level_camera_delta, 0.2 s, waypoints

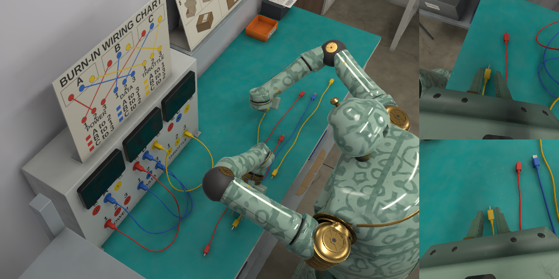R 237 1319 1236, 26 74 62, 92 -1 -38, 25. L 95 1320 728, -33 74 -59, -88 0 48, 25. Base. Camera 1369, 0 78 62, 100 0 0

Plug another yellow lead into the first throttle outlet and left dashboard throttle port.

R502529502500507501500 L500528497500503500500 B500500500
